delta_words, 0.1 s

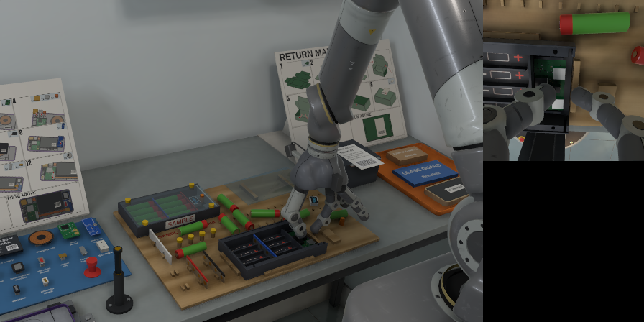R 192 675 997, -1 100 -1, 86 1 52, 15, tips 0 -20 176, 30 123 158, 0 18 178, -30 124 157. Camera 720, 3 47 88, 100 -7 0

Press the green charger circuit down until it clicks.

R left 7 up 14 near 4 tipaway 1 tipright 1 open 7t500494502i500502499m500501500r500500501
